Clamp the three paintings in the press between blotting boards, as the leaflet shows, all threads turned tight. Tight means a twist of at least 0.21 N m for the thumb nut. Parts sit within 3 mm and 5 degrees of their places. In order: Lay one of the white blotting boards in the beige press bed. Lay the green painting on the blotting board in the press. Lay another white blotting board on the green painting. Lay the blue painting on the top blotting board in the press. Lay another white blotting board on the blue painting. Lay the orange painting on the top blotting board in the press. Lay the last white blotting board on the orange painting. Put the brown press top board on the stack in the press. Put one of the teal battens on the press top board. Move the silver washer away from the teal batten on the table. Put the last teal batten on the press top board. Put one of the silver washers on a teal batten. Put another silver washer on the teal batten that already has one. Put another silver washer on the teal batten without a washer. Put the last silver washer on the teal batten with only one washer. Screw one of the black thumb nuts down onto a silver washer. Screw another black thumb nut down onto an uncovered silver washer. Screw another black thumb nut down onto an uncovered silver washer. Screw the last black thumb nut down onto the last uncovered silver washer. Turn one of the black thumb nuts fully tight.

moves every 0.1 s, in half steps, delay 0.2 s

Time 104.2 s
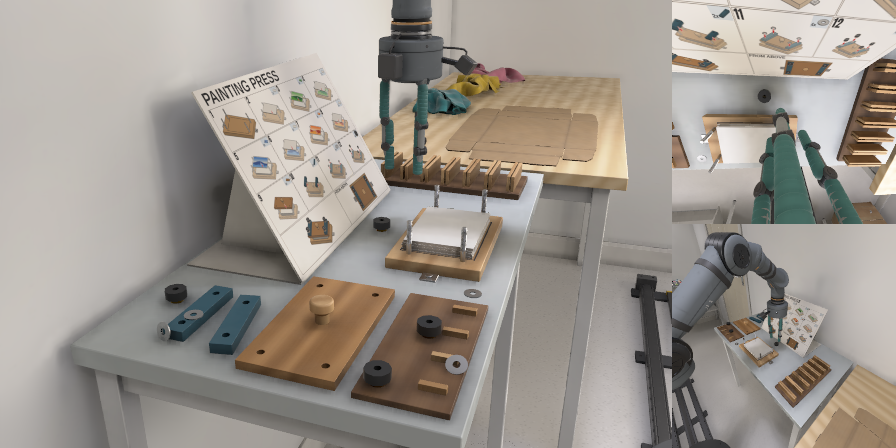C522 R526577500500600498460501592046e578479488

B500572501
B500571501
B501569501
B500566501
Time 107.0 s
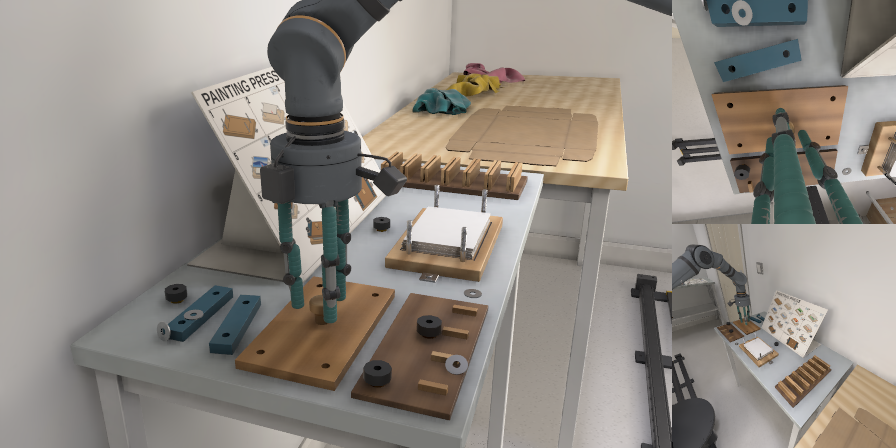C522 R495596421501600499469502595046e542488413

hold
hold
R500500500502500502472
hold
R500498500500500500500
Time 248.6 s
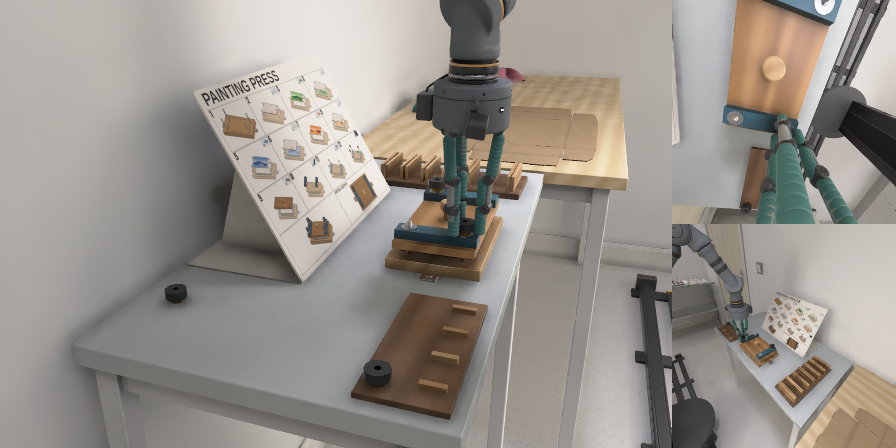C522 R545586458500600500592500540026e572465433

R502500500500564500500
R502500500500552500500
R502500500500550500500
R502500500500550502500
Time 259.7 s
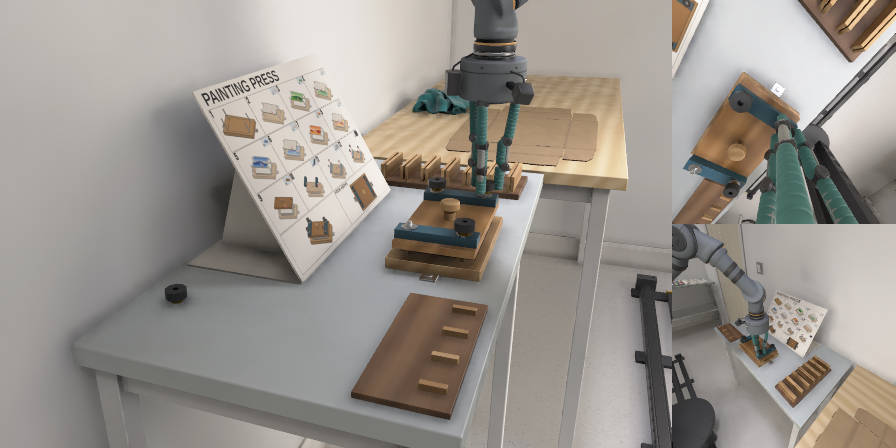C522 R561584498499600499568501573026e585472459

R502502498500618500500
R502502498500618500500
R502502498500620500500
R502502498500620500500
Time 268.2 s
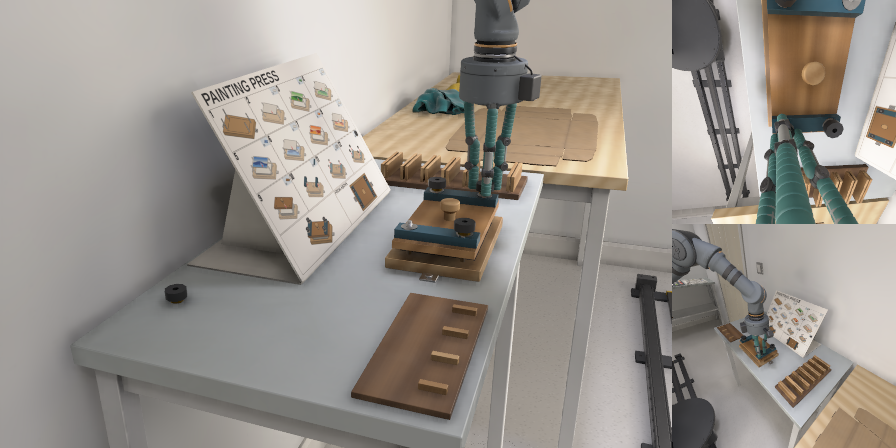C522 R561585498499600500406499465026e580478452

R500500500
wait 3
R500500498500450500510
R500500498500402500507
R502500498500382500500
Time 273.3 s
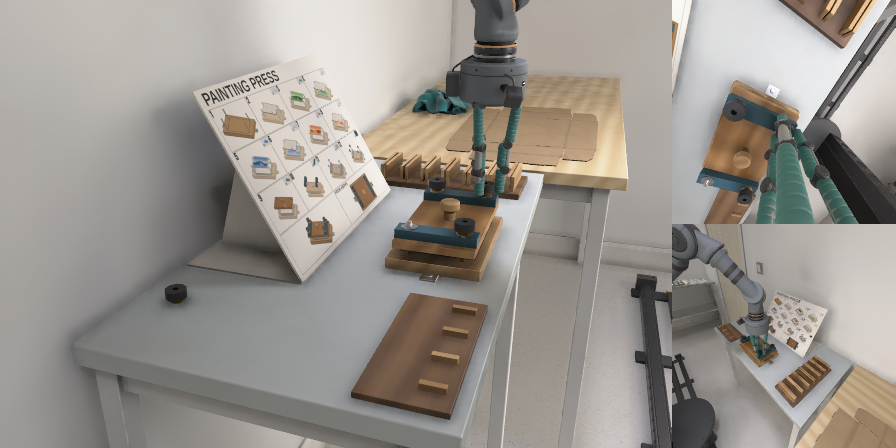C522 R561585498500600499581501559026e584473459

R502500500500620500500
R502500500500620500500
R502500500502620500500
R502500500502618500500
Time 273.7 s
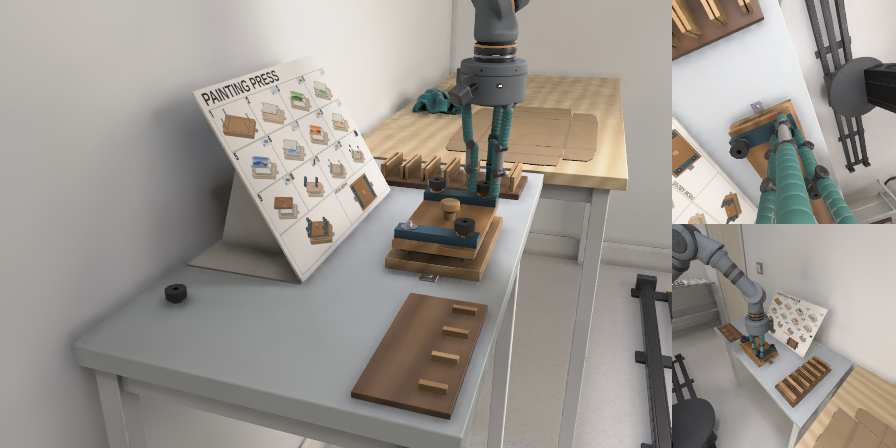C522 R561585498500600499597500474026e583474457

R502500500500618500500
R502500500500620500500
R502500500500620500500
R502500500500618500500
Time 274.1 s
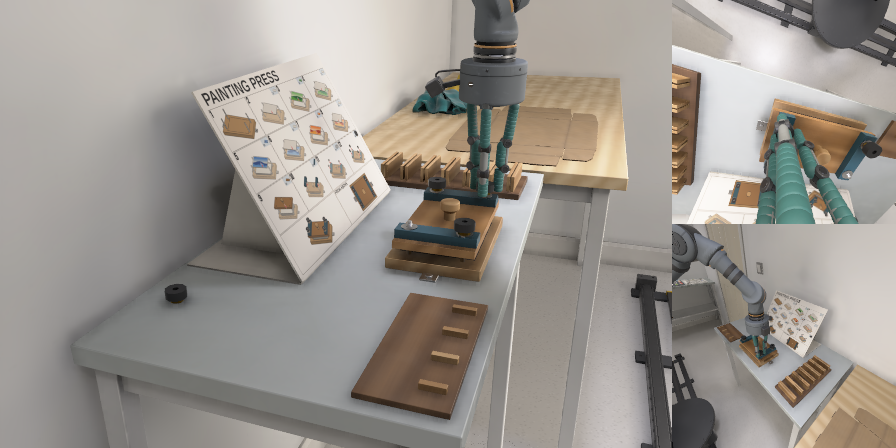C522 R561585498499600499542500409027e582475456

R502500500500618500500
R502500500500620500500
R502500498500620500500
R502500498500618500500
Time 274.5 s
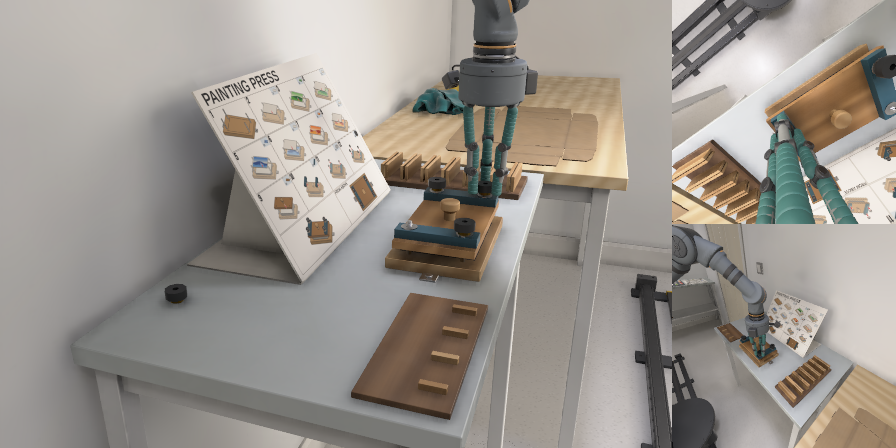C522 R560585498499600499456499410027e581477454

R502500498500610500500
R502500498500570500500
R502500498500528500500
hold
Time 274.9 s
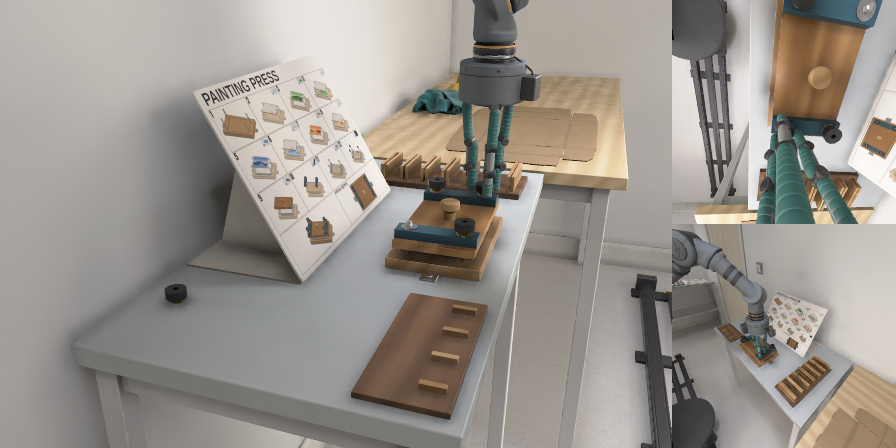C522 R560585498499600499407499463027e580478453

hold
R500500500500500500500
hold
hold
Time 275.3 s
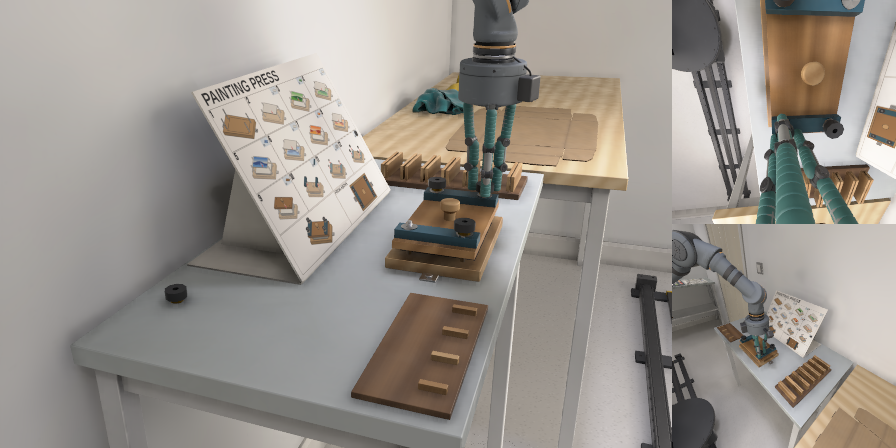C522 R560585498499600499406499466027e580479453

hold
R502500498500448500510
R502500498500398500507
R502500498500380500500
R500500500500380500500
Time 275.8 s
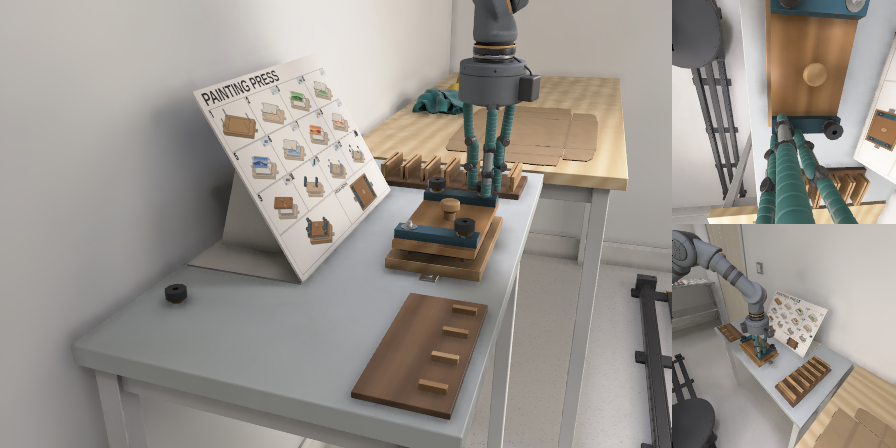C522 R561585498500600499417499444029e580478453

R500500500500380500500
R500500500500380500500
R500500500500382500500
R500500500500382500500
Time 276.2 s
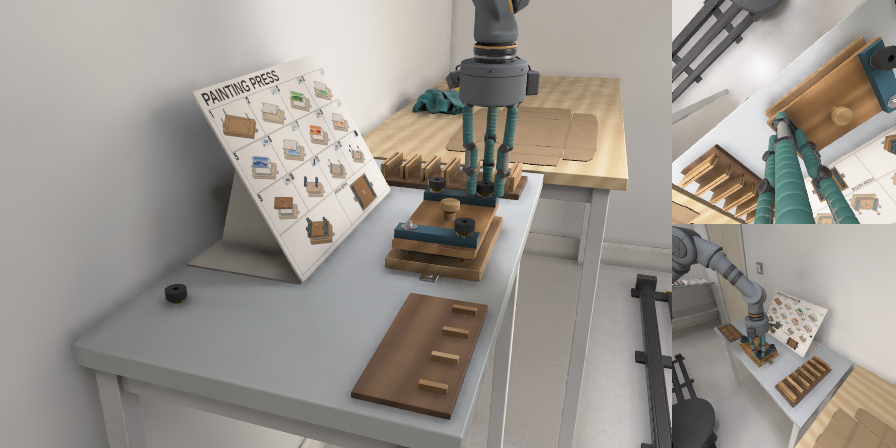C522 R561585498500600500492500400034e581476455

R500500500500380500500
R500500500500380500500
R500500500498382500500
R500500500498382500500
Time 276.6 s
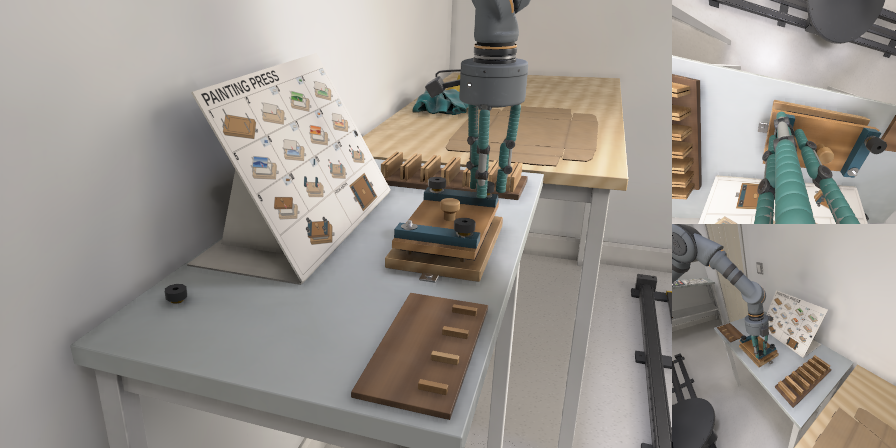C522 R561585498500600500572500430034e582474456

R500500500500382500500
R500500500500380500500
R500500500500380500500
R500500500498382500500
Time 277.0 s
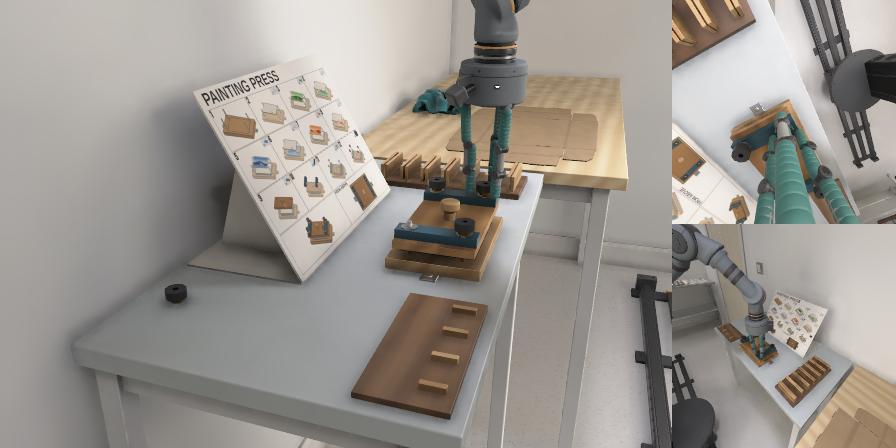C522 R561585498500600500599500511034e583473458

R500500500498382500500
R500500500500380500500
R500500500500380500500
R500500500500382500500
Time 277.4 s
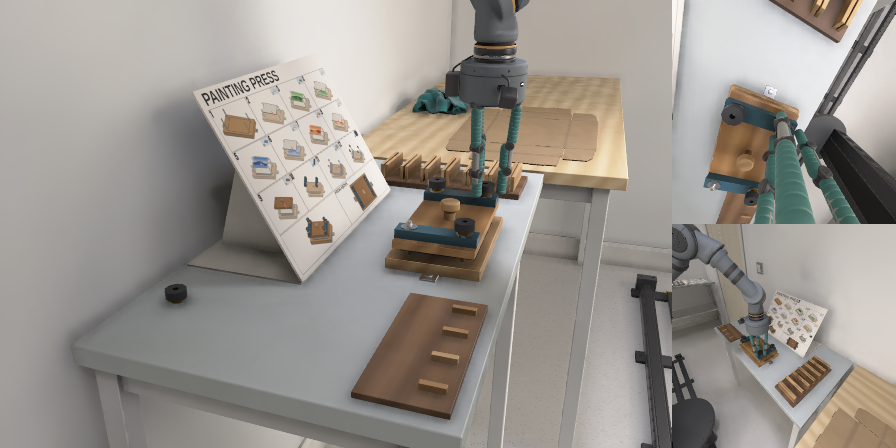C522 R561585498500600500555501583034e585472460

R500500500500382500500
R500500500500380500500
R500500500500380500500
R500500500500382500500
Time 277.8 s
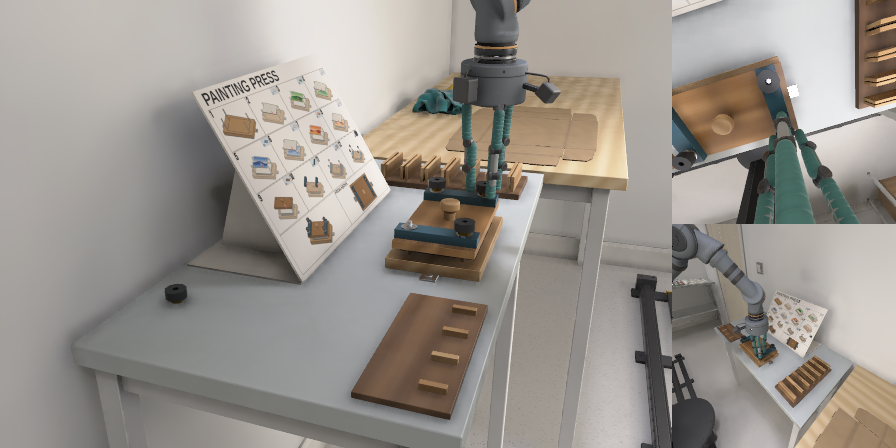C522 R561585498500600500470500596034e586472461

R500500500500382500500
R500500500500380500500
R500500500500380498500
R500500500500390498500
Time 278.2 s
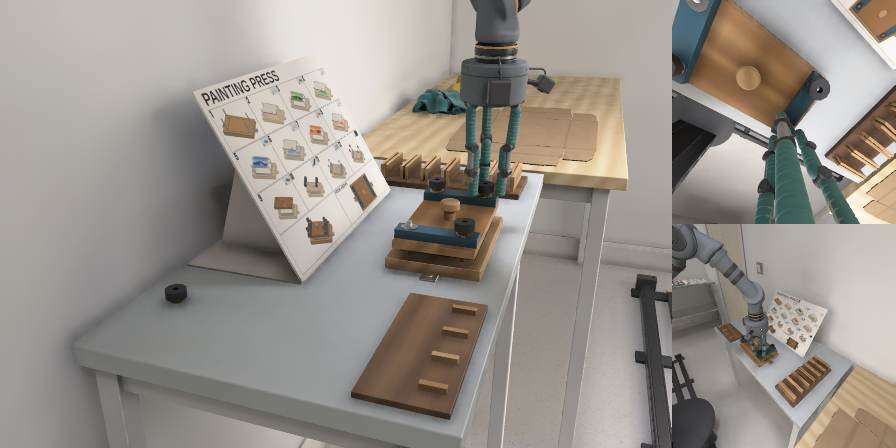C522 R561585498499600500407499538034e588472462

R498500500500430500500
hold
hold
hold
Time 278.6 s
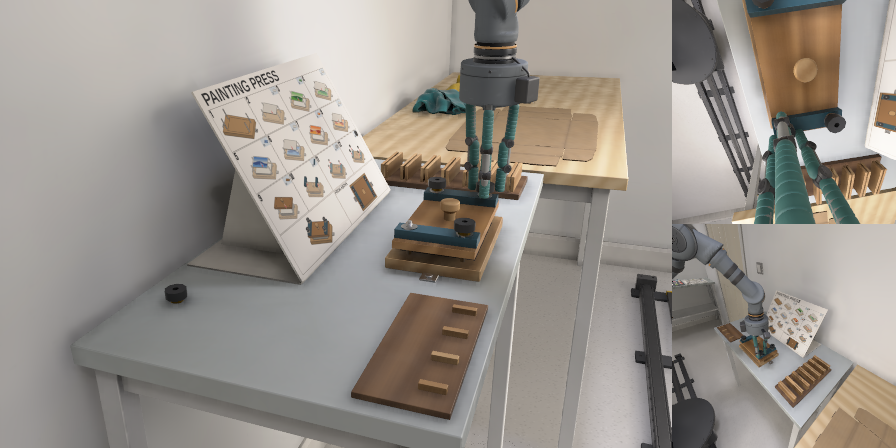C522 R561585498500600500403500474034e589472463

R500500500500550500466
R500500500500598500500
R500500500500618500500
R500500500500618500500
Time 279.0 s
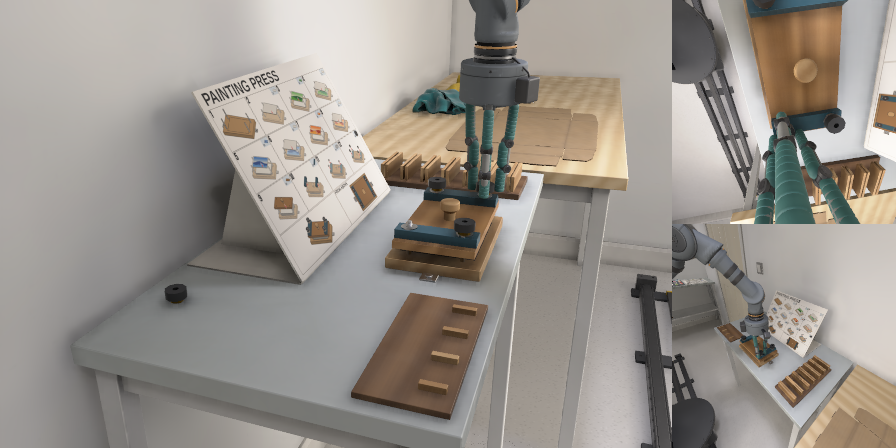C522 R561585498500600500400500498029e588472463

R500500500498618500500
R502500500498620500500
R502500500500620500500
R502500500500620500500
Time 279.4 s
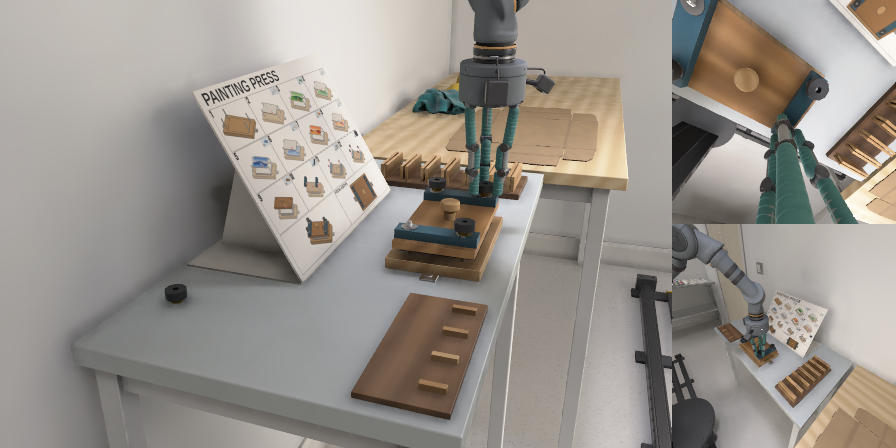C522 R561585498500600499435501576027e586472462

R502500500500620500500
R502500500500620500500
R502500500500620500500
R502500500500618500500
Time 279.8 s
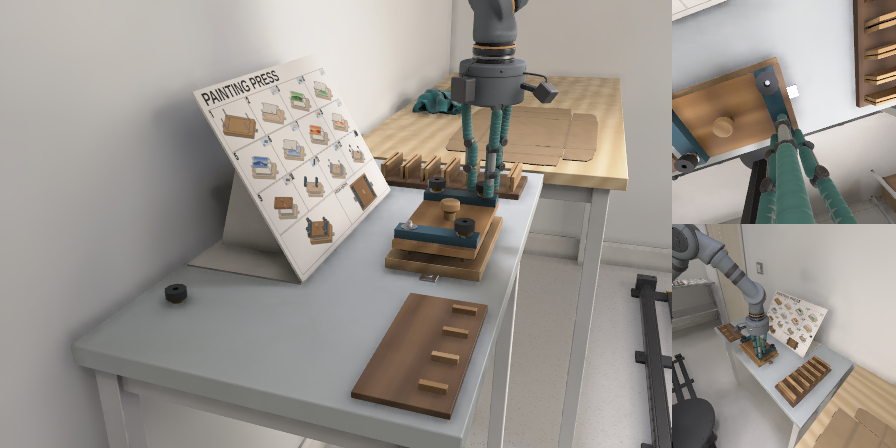C522 R561585498500600499506501600026e585473461

R502500500500618500500
R502500500500620500500
R502500498500620500500
R502500498500618500500
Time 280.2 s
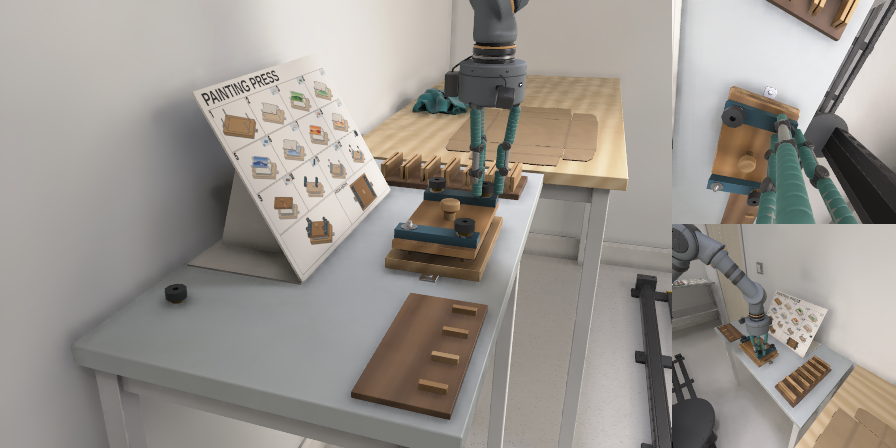C522 R561585498500600499587501549026e584473459

R502500498500618500500
R502500498500620500500
R502500498500620500500
R502500498500620500500
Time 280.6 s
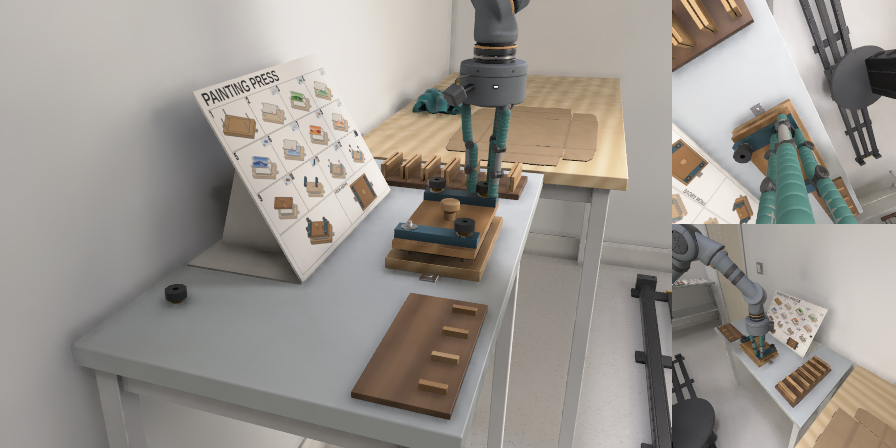C522 R561585498499600499593500464026e583474457

R500500498500618500500
R500500498500618500500
R500500498500620500500
R500500498500620500500
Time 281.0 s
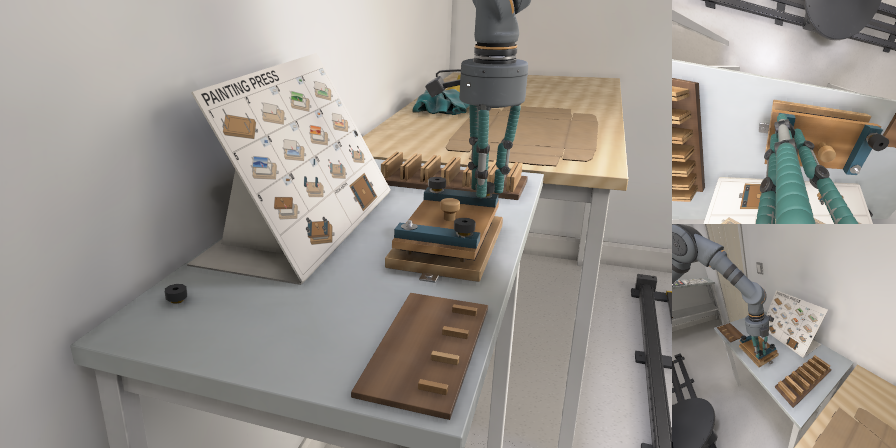C522 R561585498499600499532500405026e582476455

R500500498500620500500
R500500500500618500500
R500500500500618500500
R500500500500612500500
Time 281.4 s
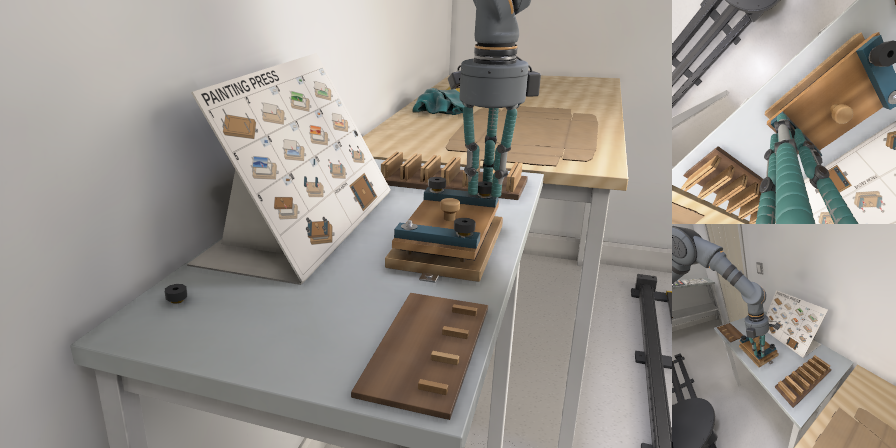C522 R561585498499600500447499415026e581477454

R500500500500572500500
hold
hold
R500500500500500500500
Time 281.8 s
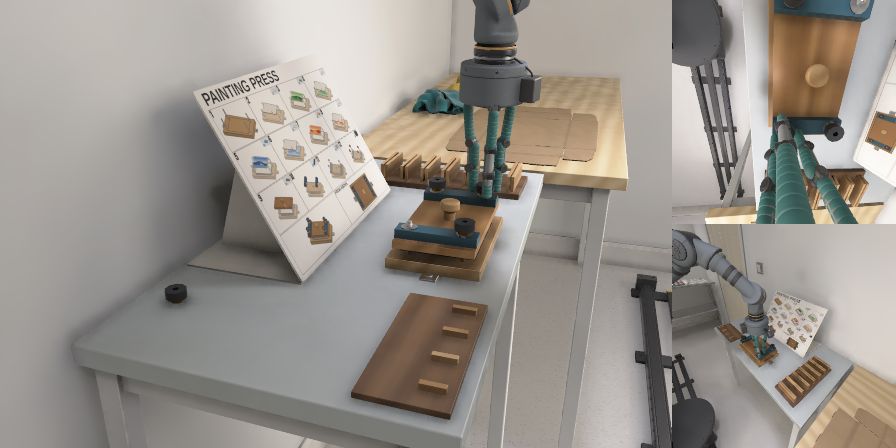C522 R561585498499600500407499464026e580479452

hold
R500500500500492500510
R500500500500454500507
R502500500500414500500
R500500500498394500500
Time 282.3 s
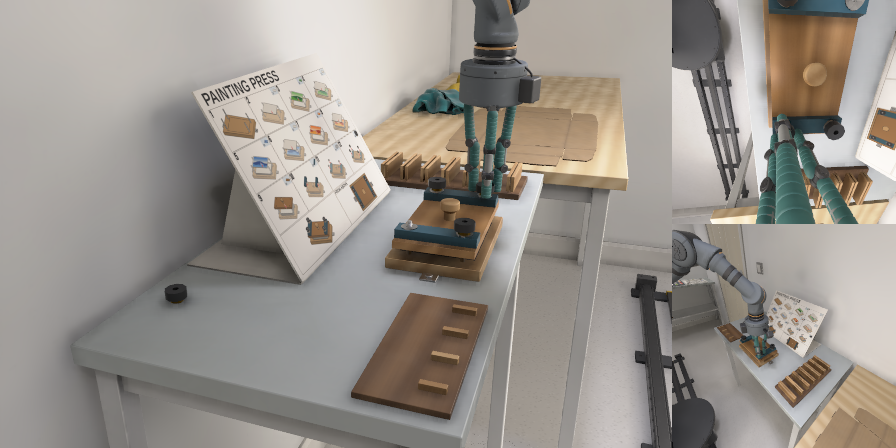C522 R561585498499600500409499459028e580478453

R500500502500390500500
R500500502500390500500
R500500500500390500500
R500500500500390500500
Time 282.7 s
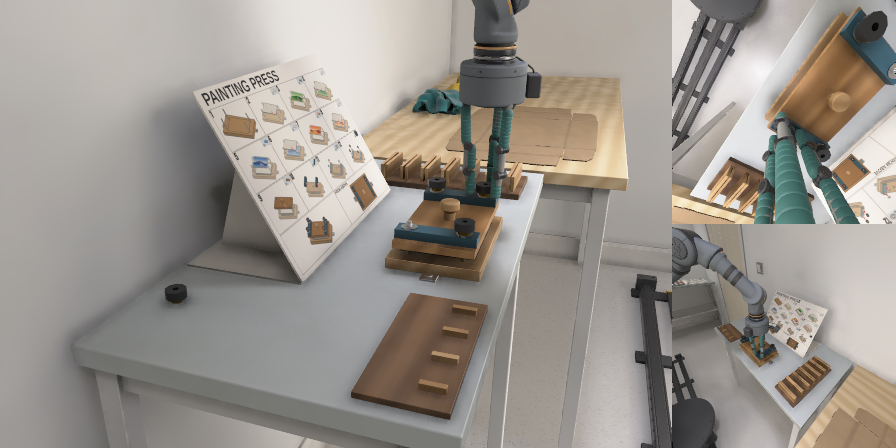C522 R561585498500600499454499411034e581477454

R500500500500390500500
R500500500500390500500
R500500498500390500500
R500500500500390500500
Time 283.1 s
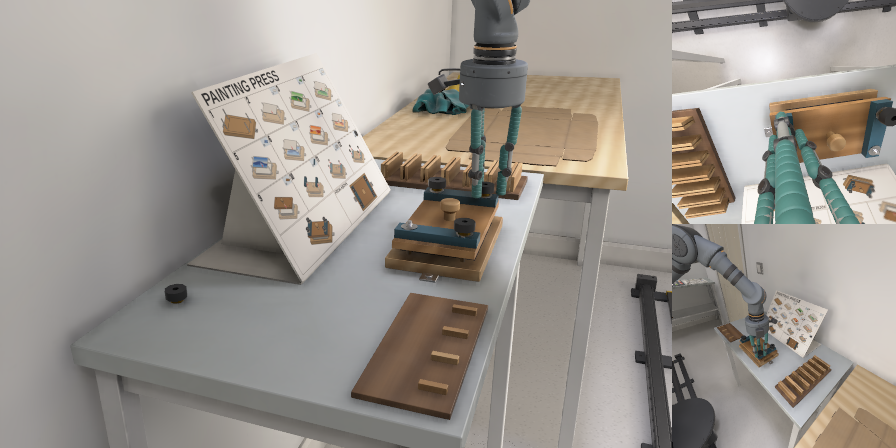C522 R561585498500600500543500410034e581475456

R500500500498390500500
R500500500498390500500
R500500500500390500500
R500500500500390500500
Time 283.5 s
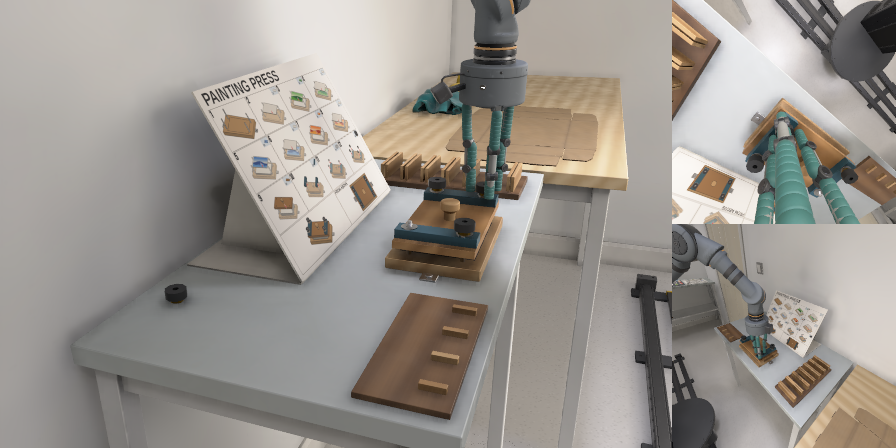C522 R561585498500600500595500469034e582474458

R500500500500390500500
R500500500498390500500
R500500500498398500500
R500500500500436500500
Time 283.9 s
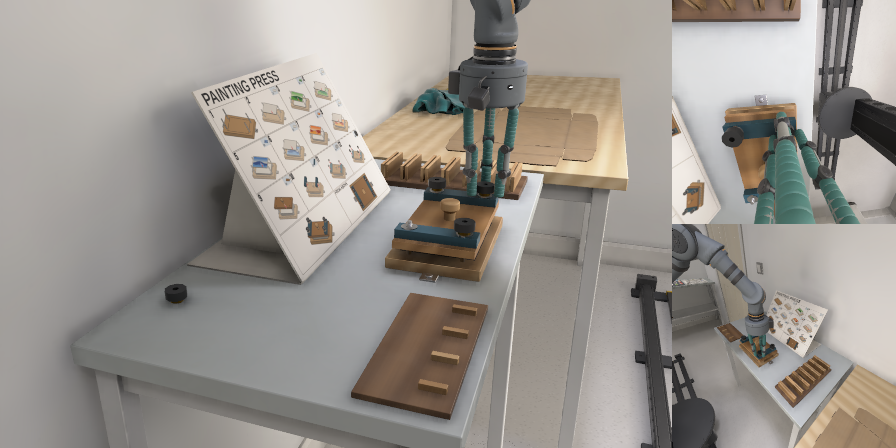C522 R561585498500600500587500548034e584473459

R500500500500476500500
hold
hold
R500500500500548502466
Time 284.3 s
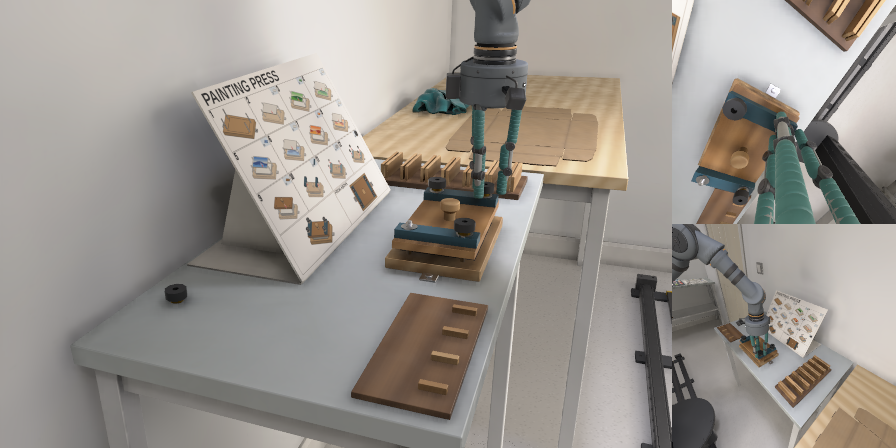C522 R561585498500600500562500578034e584473460

R500500500500594502500
R500500500500614500500
R500500502500616498500
R502500500500616500500
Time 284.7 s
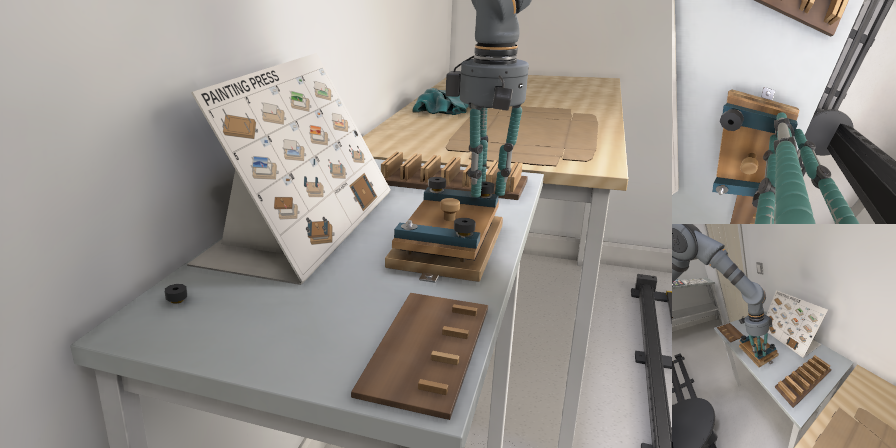C522 R561585498499600499585501553029e584473459

R502500500500610500500
R502500500500588500500
R502500500500566500500
R502500500500554500500
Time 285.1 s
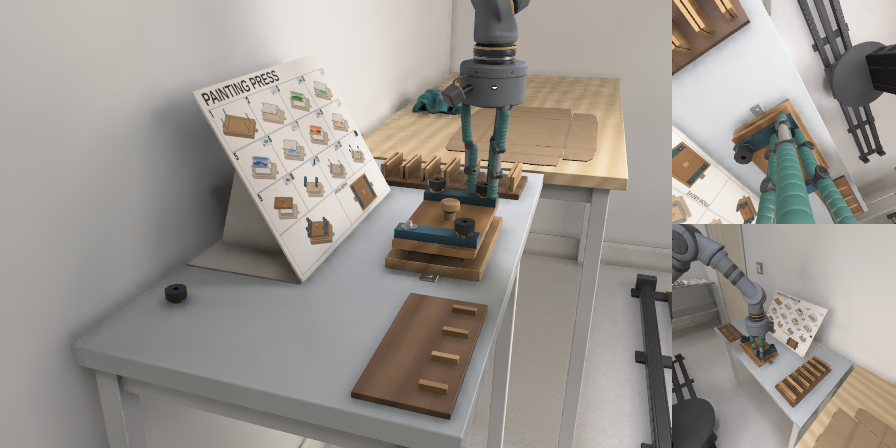C522 R561585498499600499596500473027e582474458

R502500500500550500500
R502500500500550500500
R502500500500548500500
R502500500500538500500
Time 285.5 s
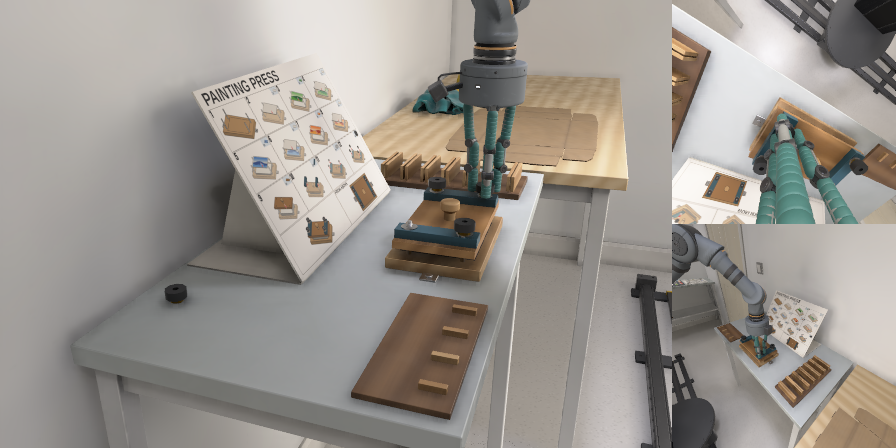C522 R561585498499600499573500432026e582475457

R502500500500524500500
R502500500500518500500
R502500498500518500500
R502500498500518500500
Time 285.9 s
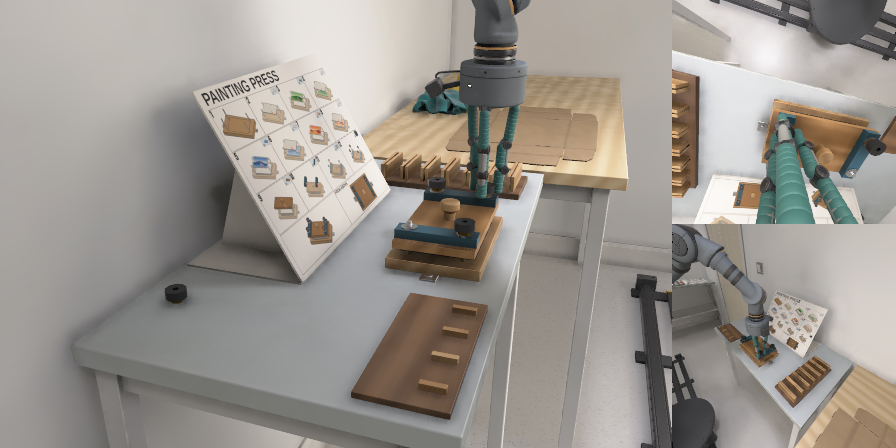C522 R561585498499600499555500416026e582475456

R502500498500518500500
R502500498500518500500
R502500498498518500500
R502500498498518500500
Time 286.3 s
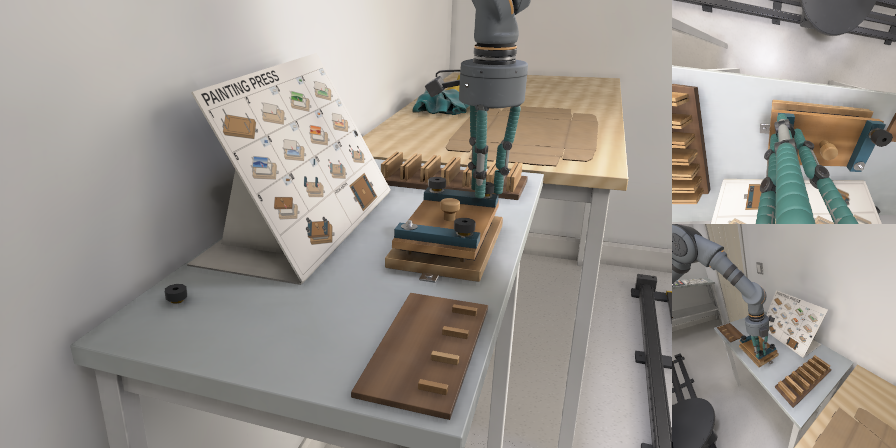C522 R561585498499600500544500410026e582475456

R502500498500518500500
R502500498500518500500
R502500498500518500500
R502500498498518500500
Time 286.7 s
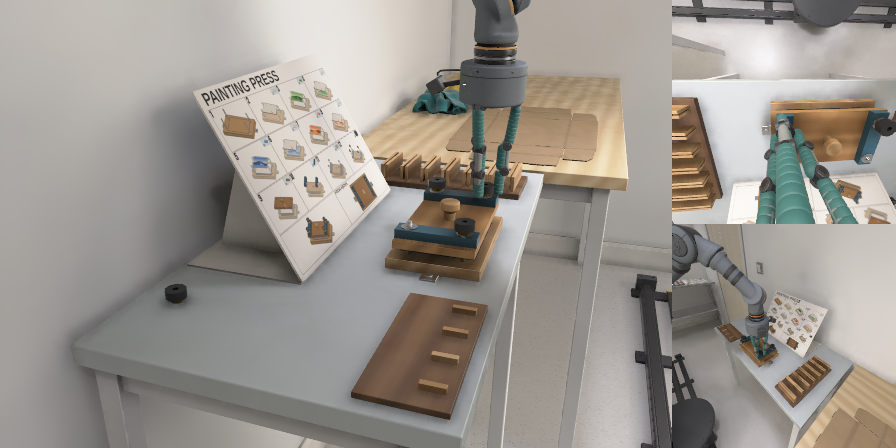C522 R561585498499600500532500405026e582476456

R502500498498518500500
R502500498500518500500
R502500498500518500500
R502500498498518500500
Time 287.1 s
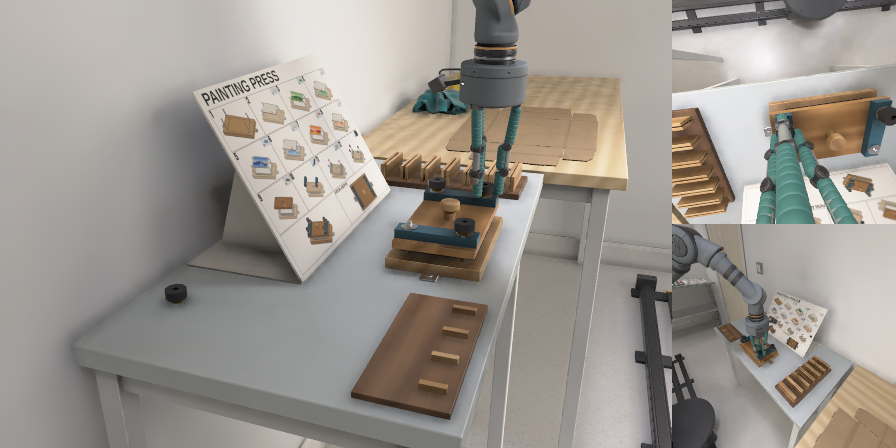C522 R561585498499600499521500402026e581476455

R502500498498518500500
R502500498500520500500
R500500498500520500500
R500500498500518500500
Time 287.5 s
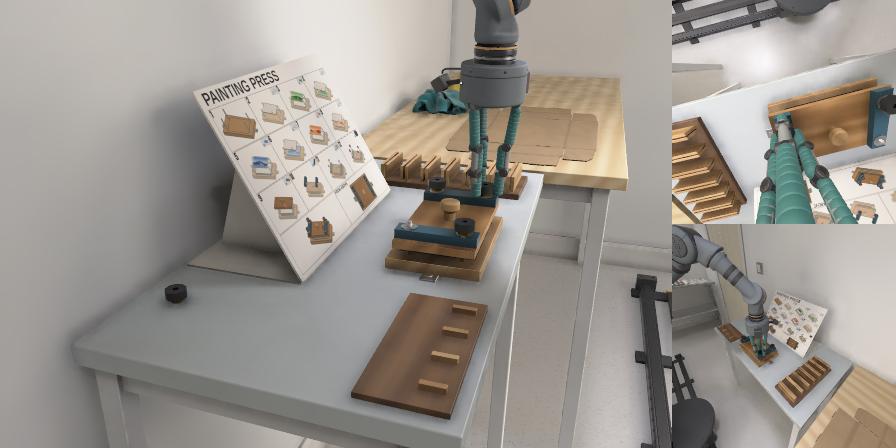C522 R561585498499600499509500400026e581476455

R500500498500518500500
R502500498498518500500
R500500498498520500500
R500500498500520500500
